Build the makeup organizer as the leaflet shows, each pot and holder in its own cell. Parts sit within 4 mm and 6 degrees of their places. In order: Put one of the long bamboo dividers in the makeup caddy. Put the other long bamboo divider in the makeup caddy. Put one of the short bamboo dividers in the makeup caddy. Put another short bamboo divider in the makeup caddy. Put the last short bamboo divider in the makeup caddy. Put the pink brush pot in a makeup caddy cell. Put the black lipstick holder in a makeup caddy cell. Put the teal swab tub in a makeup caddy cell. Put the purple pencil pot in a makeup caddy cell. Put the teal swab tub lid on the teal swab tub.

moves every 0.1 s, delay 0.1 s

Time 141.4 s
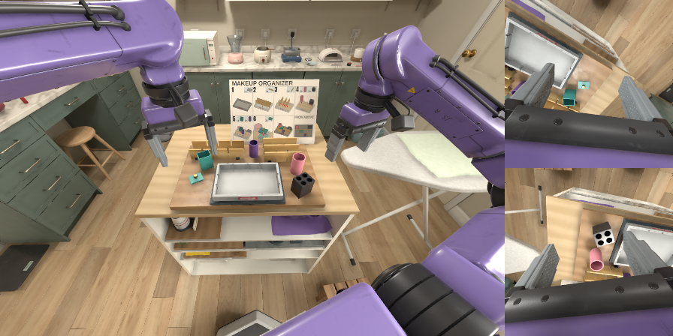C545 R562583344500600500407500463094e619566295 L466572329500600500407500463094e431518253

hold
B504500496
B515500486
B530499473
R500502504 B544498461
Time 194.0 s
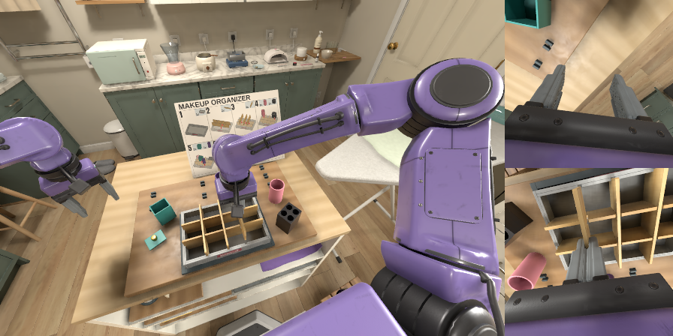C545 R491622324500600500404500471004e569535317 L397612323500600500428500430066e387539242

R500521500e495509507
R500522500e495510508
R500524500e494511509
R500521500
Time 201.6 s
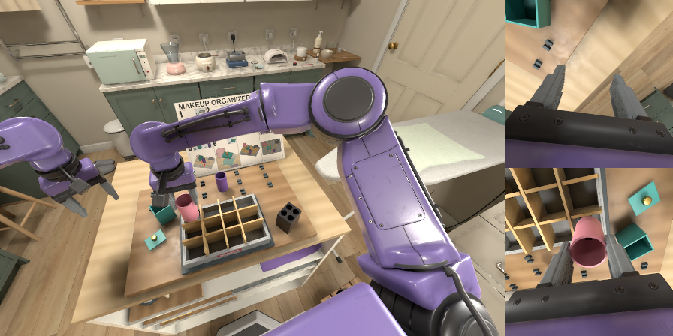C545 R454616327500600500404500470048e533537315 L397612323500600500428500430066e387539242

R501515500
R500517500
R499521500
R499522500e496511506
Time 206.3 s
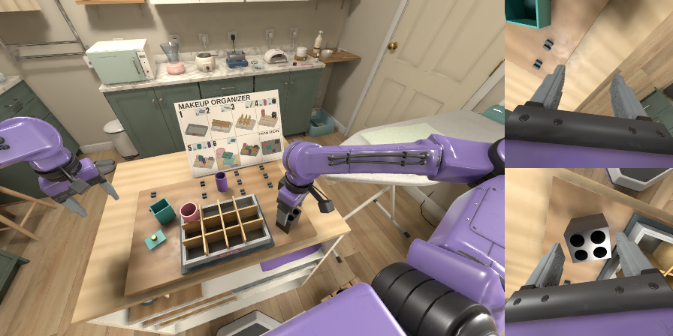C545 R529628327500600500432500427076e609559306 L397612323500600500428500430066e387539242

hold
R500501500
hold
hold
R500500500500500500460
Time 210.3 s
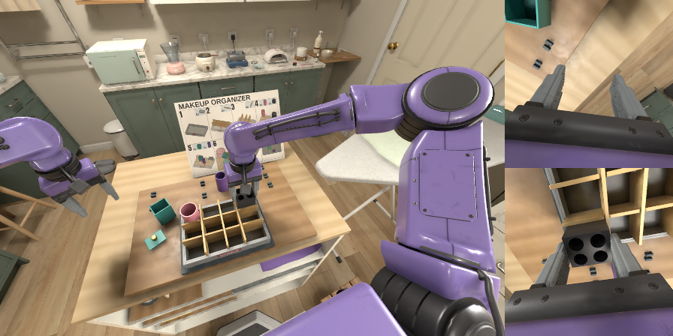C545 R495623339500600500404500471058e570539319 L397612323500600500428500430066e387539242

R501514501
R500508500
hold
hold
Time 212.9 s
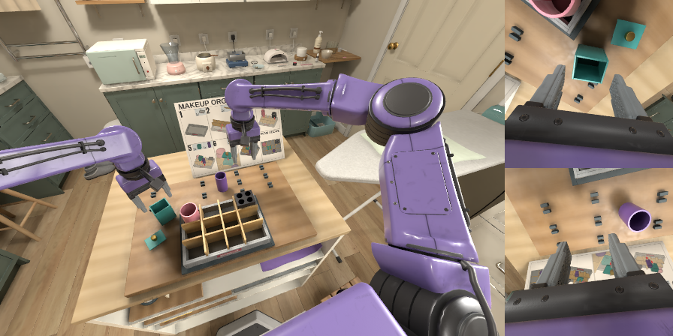C545 R494612370500600500404500471055e563544324 L428622333500600500428500430066e401538259

L500517499
L499521499
L500520499500501500500
L500516499
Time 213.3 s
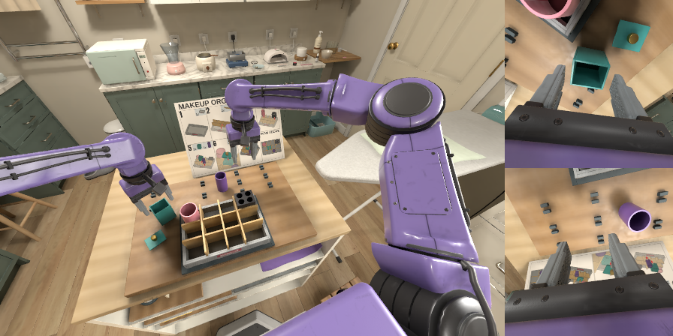C545 R494612370500600500404500471055e563544324 L428627333500600500428500430066e401540260

L500509500
hold
hold
hold
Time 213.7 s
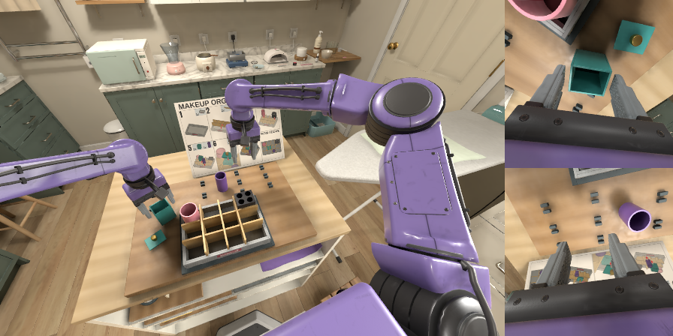C545 R494612370500600500404500471055e563544324 L428630333500600500428500431066e401541261

L500500500500500500460
L500500500500500500460
L500500500500500500460
L500500499500500500490
L500499499500500500490e497503499
L500493500500500500490
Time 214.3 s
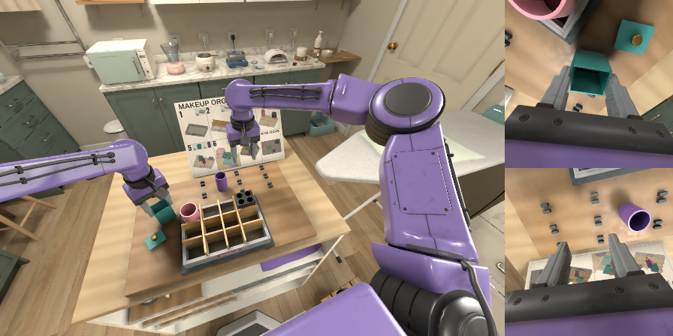C545 R494612370500600500404500471055e563544324 L428630333500600500428500431051e400541261

L500484500
L501469500
L503457499
L509447497e506480488
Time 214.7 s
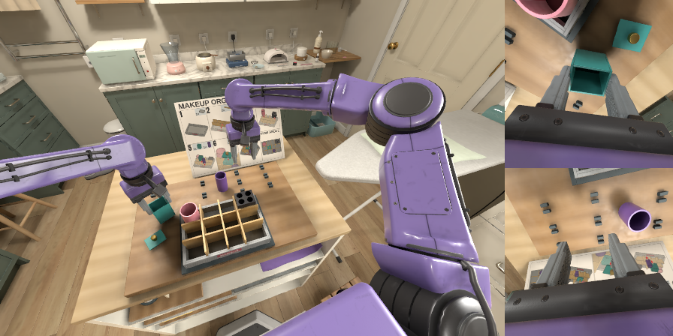C545 R494612370500600500404500471055e563543323 L428626333500600500428500431051e400540260

L518444495499501500500e510479489
L531449491497507501500e515481494
L543458487495514501500
L553470484494519501500
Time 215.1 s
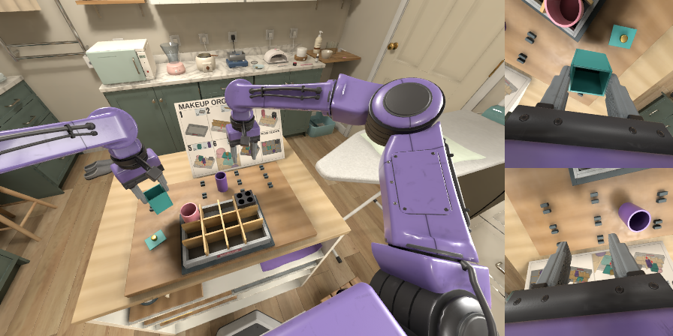C545 R494612370500600500404500471055e563544324 L433609332500600500427500432051e403533256

L558479482493522501500
L561487481493523501500
L561492481493522501500e529497515
L559501482493520500500e527501517
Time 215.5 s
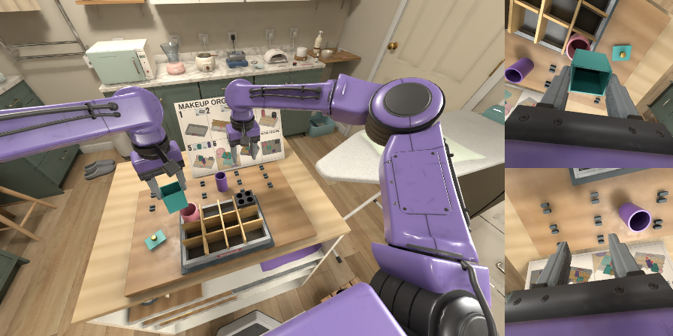C545 R494612370500600500404500471055e563544324 L450600326497600493413494451051e412529258

L553510483494516500500e524505518
L541523487496511499500
L527531491
L515531495
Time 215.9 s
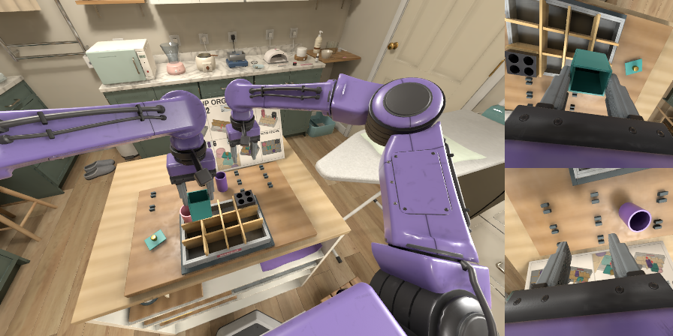C545 R494612370500600500404500471055e562543324 L468602321495599487405491469051e420530264

L506525498
L502515499
L500508500
hold
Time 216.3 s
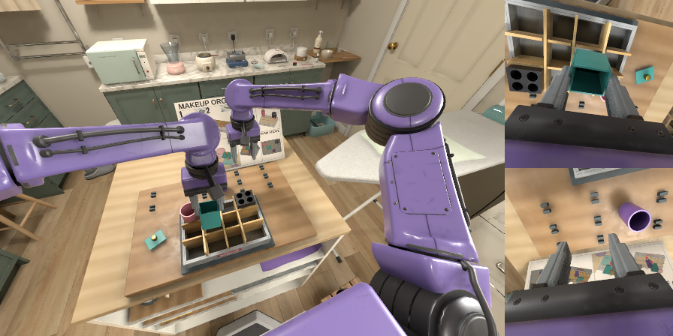C545 R494612370500600500404500471055e563543323 L472611319495599487405492471051e422532266

hold
hold
L500503500
L500506500
L500507500
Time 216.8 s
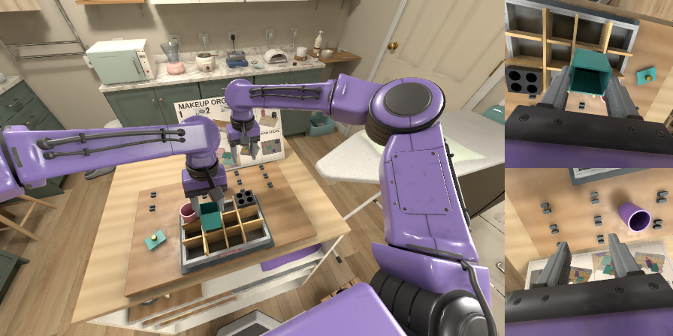C545 R494612370500600500404500471055e563544324 L472612320495599487405492471051e422532267

L500507500
L501505502501500500500
L501503503
L501502502503500499500
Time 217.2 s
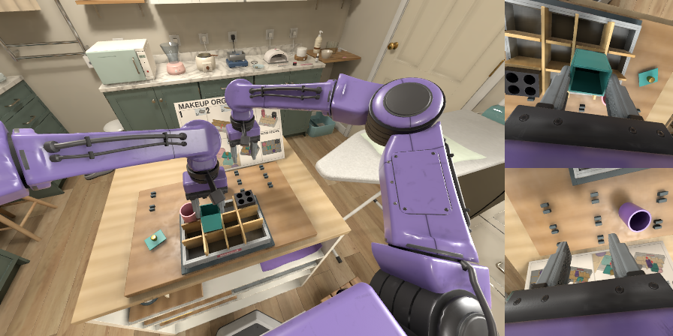C545 R494612370500600500404500471055e563543324 L472615320495599487405492471051e422533267

L500503499506500498500
L499505495510500497500e483496490
L497508493512501496500e480496487
L498514493e484500492
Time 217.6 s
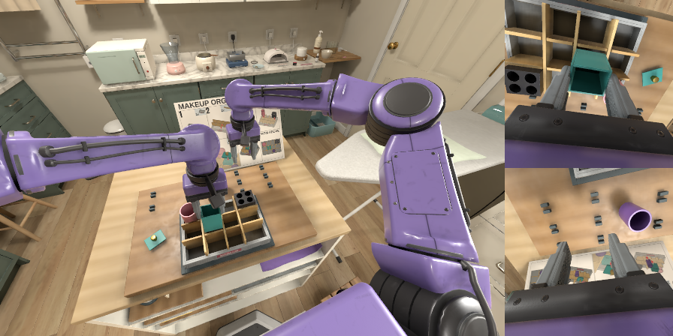C545 R494612370500600500404500471055e562544323 L472616320497600492405495471051e420533266

L498521496505500498500
L499526498
L500528499
L500524500
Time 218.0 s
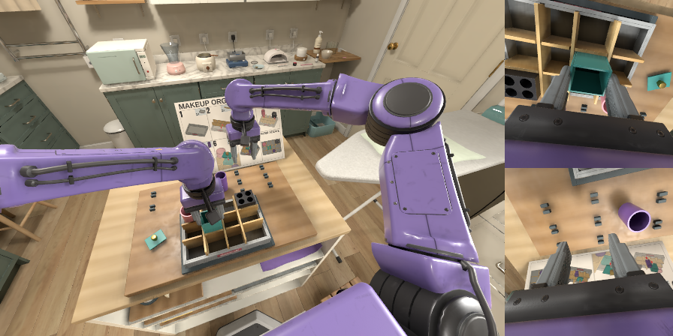C545 R494612370500600500404500471055e563543324 L471621318500600500404500471051e416533265

L500519499
L500511499
hold
hold
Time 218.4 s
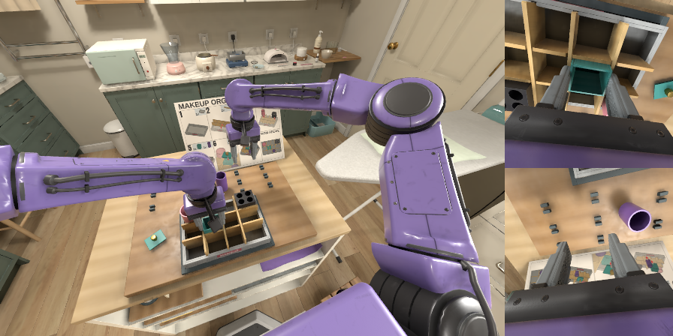C545 R494612370500600500404500471055e563543324 L471628318500600500404500470051e417535267

hold
L500500500500500500513
L500499500
L500493500
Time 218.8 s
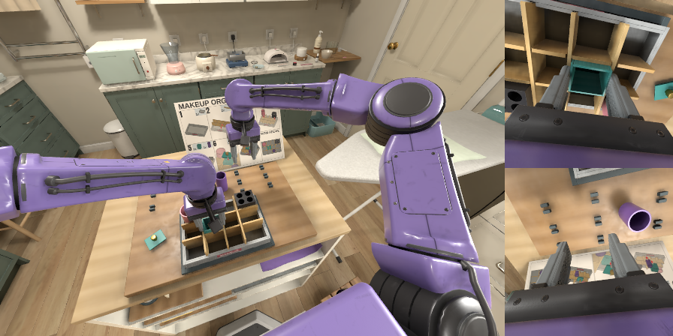C545 R494612370500600500404500471055e563543324 L471629318500600500404500470064e417535267

L499485500e495497495
L494473499
R499500499 L485465498499499500495
R493502498 L469468496499494500500
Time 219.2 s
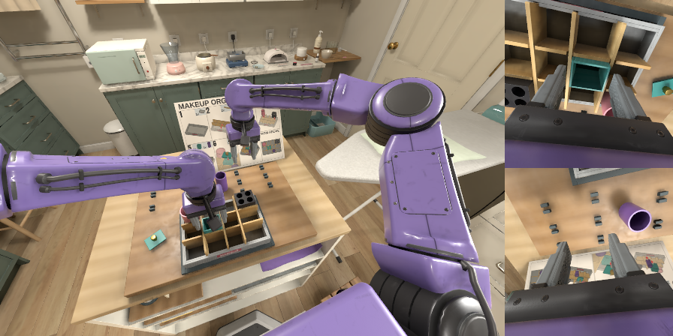C545 R494612370500600500404500471055e562543323 L471625318500600500404500470064e416534266

R485506495 L454478494499489500489e471491472
R472511491 L443492492500484500500e466496470
R462516488 L438502492500481500482e465500471
R455519486 L436507492500479500500e468502471
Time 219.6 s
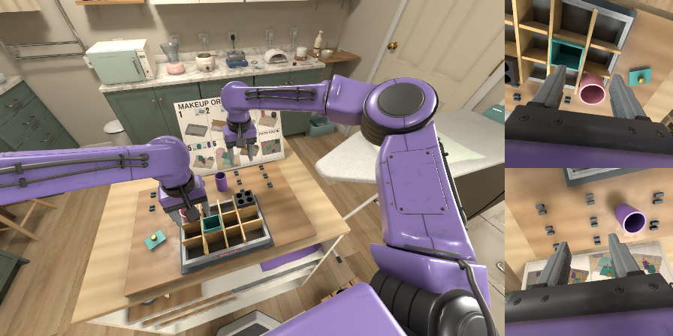C545 R490613369500600500404500471055e559544324 L458617317500600500408500461056e407531257

R456519486 L437510492499479500496e471504472
R463516488 L442509492500481500500e474505474
R473512491500500501500 L448509493500483500500e479505478
R485506495 L460507494500487501500e484504483
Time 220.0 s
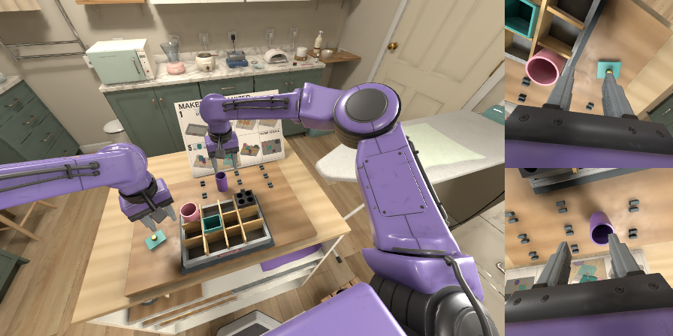C545 R477619365501600500404501471055e548546325 L439619314501600500419501441042e398532248

R493503497 L472505496499490501500
L485503497
L493501499500497501497
L498500500500499500497
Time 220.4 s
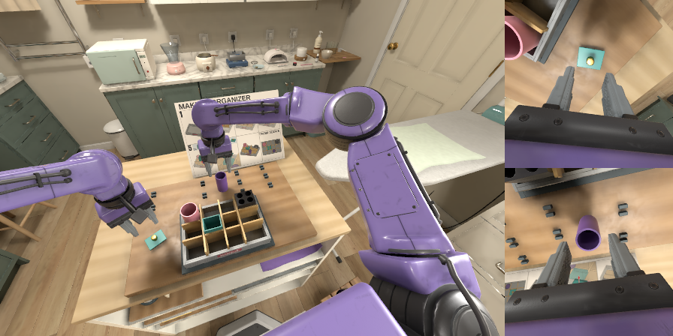C545 R472621363500600500404500471055e545547325 L427621313500600500427500432042e393533243

hold
L500499500500500500500
hold
hold
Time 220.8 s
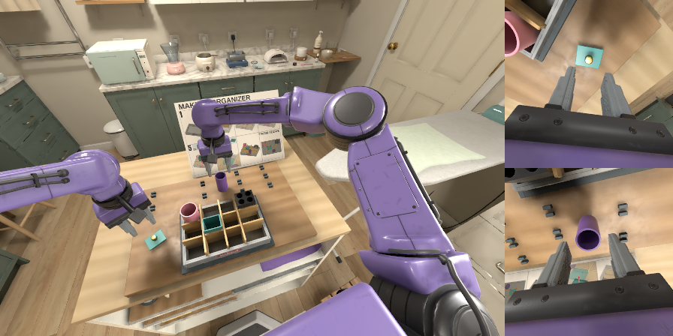C545 R472621363500600500404500471055e545547325 L427621312500600500428500431039e393533243

L500500500
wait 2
R500505500
R500510500
R501517500
R500521500
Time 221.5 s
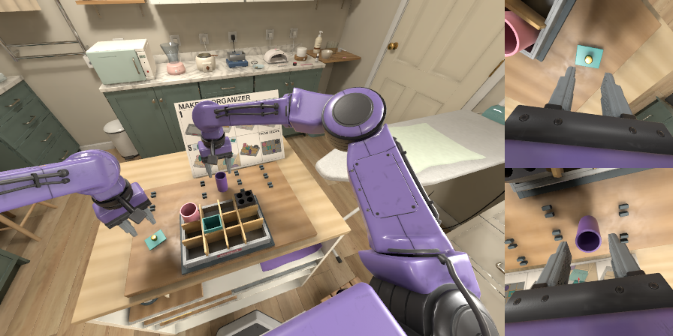C545 R472623363500600500404500471055e545548325 L427621313500600500428500431039e393533243

R500520499
R500517499
hold
hold
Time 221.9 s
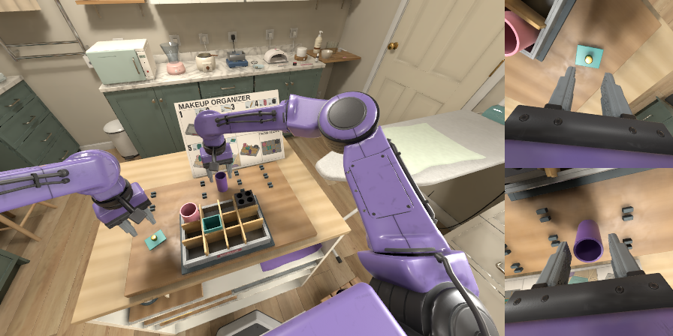C545 R472629363500600500404500471055e544550326 L427621312500600500428500431039e393533243

R500501500
hold
hold
R500500500500500500460
R500500500500500500460
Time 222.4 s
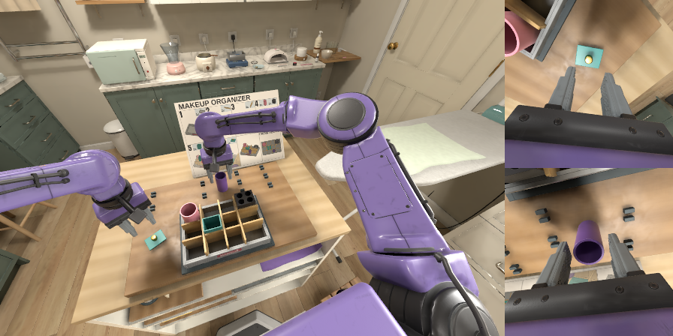C545 R472630363500600500404500471055e544550326 L427621313500600500428500431039e393533243

R500500500500500500460
R500500500500500500490
R500495500500500500490
R500487500500500500490e503497499
R501474498e504491497
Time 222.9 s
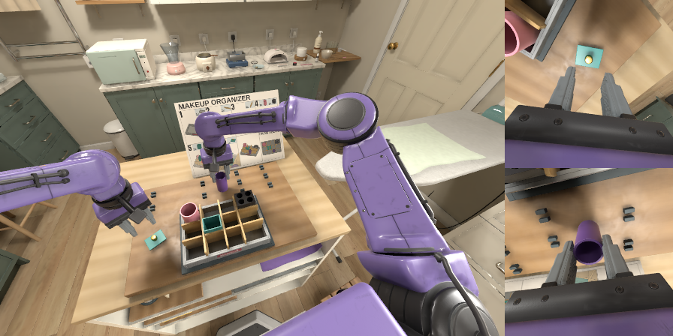C545 R472630363500600500404500471039e544550326 L427621313500600500428500431039e393533243

R502459496e506485494
R505450487e511476489
R508449472e518470486
R513458456e525467483
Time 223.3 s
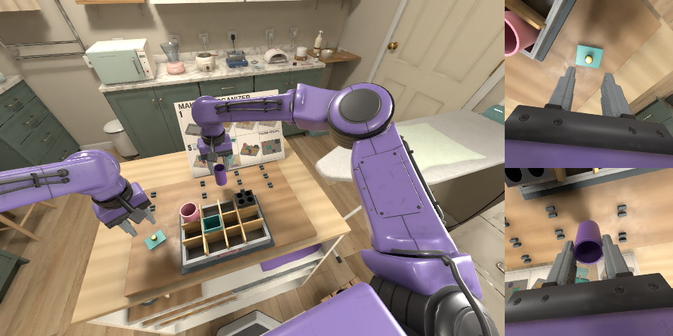C545 R473617361499600500404500471039e546546324 L427621312500600500428500431039e393533243

R517473444499500499500e530470483
R520486436e531474482
R521495432e530478482
R522499431e528480482
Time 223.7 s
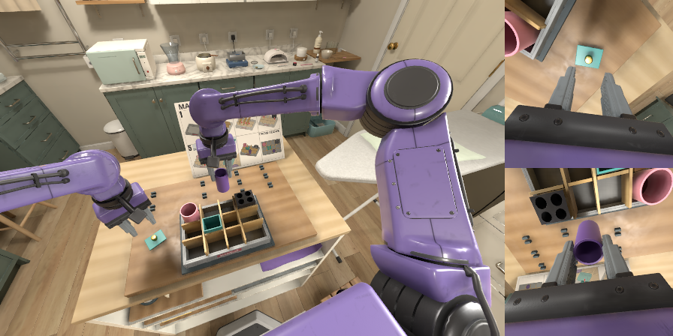C545 R477608347499600501404500471039e555536319 L427621313500600500428500431039e393533243

R522501431e526482482
R521504433e522484483
R519507437e518487484
R516511449e512491488
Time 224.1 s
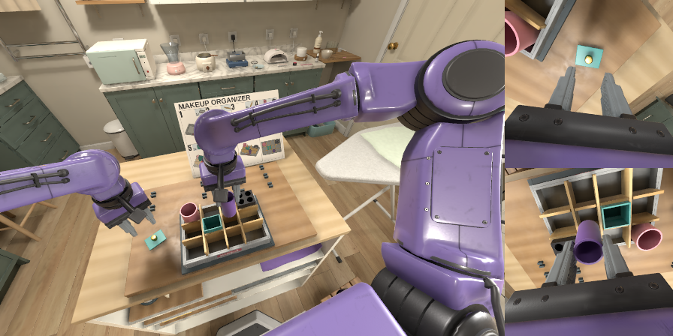C545 R485608322500600501404500471039e564530313 L427621313500600500428500431039e393533243

R511514464e505495494
R506513480
R503508491
hold
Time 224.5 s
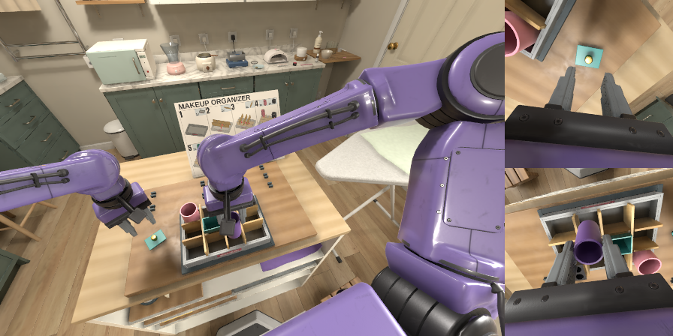C545 R488612311500600500404500471039e567527310 L427621313500600500428500431039e393533243

hold
hold
R500503500
R500505500
R500509500
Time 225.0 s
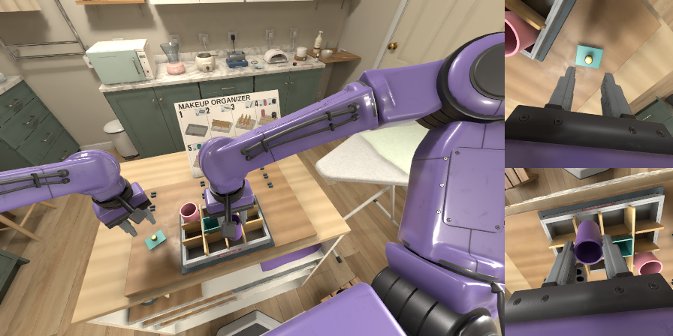C545 R489612310500600500404500471039e567527310 L427621313500600500428500431039e393533243

R500511501
R500512502
R499513502
R499513502
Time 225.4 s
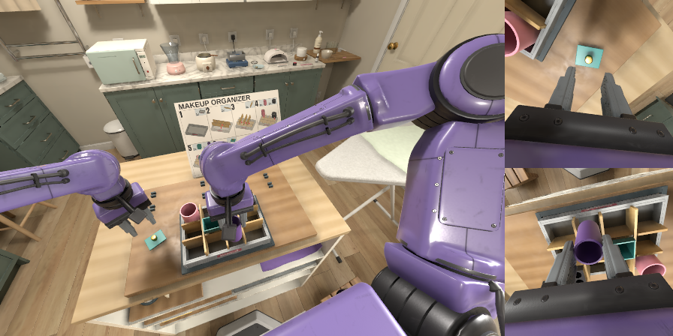C545 R489615310500600500404500471039e566528311 L427621313500600500428500431039e393533243

R499513501
R500515500500500501500e497506506
R500517500e496507507
R501520499e495508508
